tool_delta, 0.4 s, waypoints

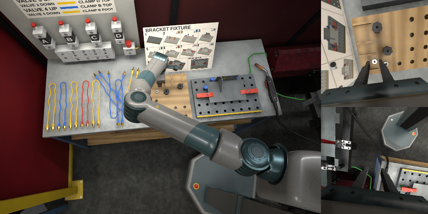R 818 1038 343, 0 100 0, -99 0 -11, 46. L 12 1160 515, 0 100 0, 10 0 -100, 35. Base. Camera 1199, 1 96 29, 100 -2 0

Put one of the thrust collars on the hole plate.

R500500500 L499501524 B500500500
